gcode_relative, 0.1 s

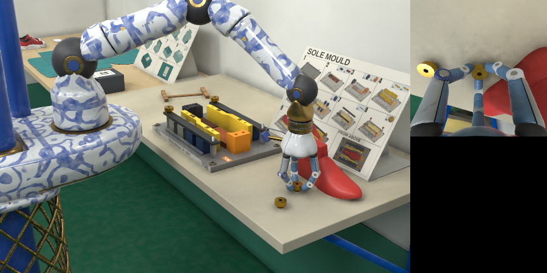R 490 -362 841, 0 0 -100, 100 0 0, 25, tips 0 -19 148, 19 11 147, -18 10 148. Base. Camera -317 -1254 1487, 47 79 -40, 85 -52 -1

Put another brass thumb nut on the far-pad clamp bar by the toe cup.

G91 G1 X0.0 Y0.0 Z0.0 A0.0 B0.0 C0.0 S10.7
M100 (thumb) 0.0 3.6 -1.5
M100 (index) -1.4 -1.0 -2.5
M100 (middle) 4.9 -3.0 -2.5
